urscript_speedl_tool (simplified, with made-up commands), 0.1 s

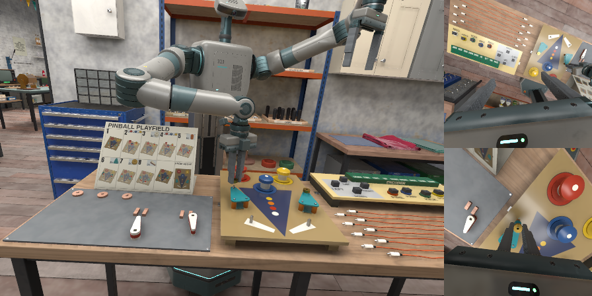R 71 344 729, 0 100 0, 84 0 55, 22. L 482 -81 839, 0 100 0, -87 0 -49, 128. Base. Camera 452, 2 30 95, 100 -7 0

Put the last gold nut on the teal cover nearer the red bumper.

right: speedl(in_tool([0.002, -0.002, 0.004, 0.00, 0.00, 0.00]), a=5)
right: rq_move(254)
left: speedl(in_tool([0.000, 0.000, 0.000, 0.00, 0.00, 0.00]), a=5)
left: rq_move(0)
set_base([0.000, 0.000, 0.00])
